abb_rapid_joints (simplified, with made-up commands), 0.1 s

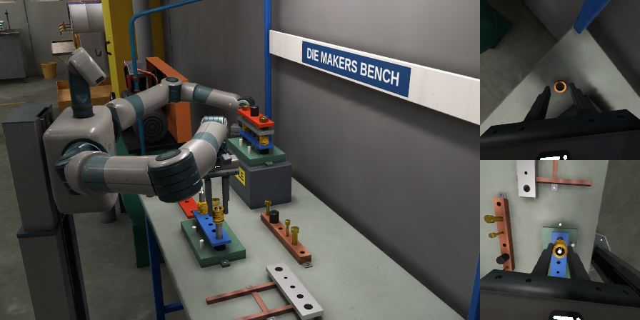R joints 110 51 -97 129 -75 89 -21, 459 -229 165, 0 0 -100, -99 -15 0, 35. L joints 100 59 -109 85 -84 80 -88, 634 485 39, 0 0 -100, 93 -37 0, 49. Torso joints 668. Base. Camera 393 -1531 832, 10 93 -36, 99 -11 -2
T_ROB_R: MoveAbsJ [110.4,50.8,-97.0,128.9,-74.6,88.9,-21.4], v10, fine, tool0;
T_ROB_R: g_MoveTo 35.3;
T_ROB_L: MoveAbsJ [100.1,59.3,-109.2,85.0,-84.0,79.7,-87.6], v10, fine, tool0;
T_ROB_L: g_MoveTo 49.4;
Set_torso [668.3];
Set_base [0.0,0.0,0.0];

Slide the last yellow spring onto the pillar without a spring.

T_ROB_R: MoveAbsJ [107.2,51.0,-100.0,130.3,-79.6,85.7,-20.6], v200, fine, tool0;
T_ROB_R: g_MoveTo 25.1;
Set_base [-0.2,0.0,0.0];
